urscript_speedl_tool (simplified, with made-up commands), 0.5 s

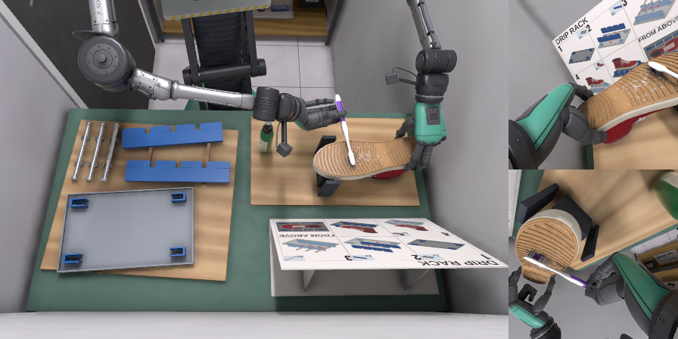R 232 758 437, 99 2 16, -5 98 17, 5, tips 14 32 125, 20 51 126, 4 53 126, -13 54 122, -28 49 109. L 397 784 355, -9 98 -18, -16 17 97, 70, tips 15 -6 125, 24 -91 126, 6 -91 125, -10 -43 56, -22 -42 50. Base. Camera 911, 2 93 36, 100 -3 0

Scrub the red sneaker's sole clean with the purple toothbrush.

right: speedl(in_tool([-0.054, 0.010, -0.015, 0.00, 0.00, 0.00]), a=5)
right: rq_move(255)
right: set_thumb([0.000, 0.000, 0.000])
right: set_index([0.000, 0.000, 0.000])
right: set_middle([0.000, 0.000, 0.000])
right: set_ring([0.000, 0.000, 0.000])
right: set_little([0.000, 0.000, 0.000])
left: speedl(in_tool([0.000, 0.000, 0.000, 0.00, 0.00, 0.00]), a=5)
left: rq_move(109)
left: set_thumb([0.000, 0.000, 0.000])
left: set_index([0.000, 0.000, 0.000])
left: set_middle([0.000, 0.000, 0.000])
left: set_ring([0.000, 0.000, 0.000])
left: set_little([0.000, 0.000, 0.000])
set_base([0.000, 0.000, 0.000])
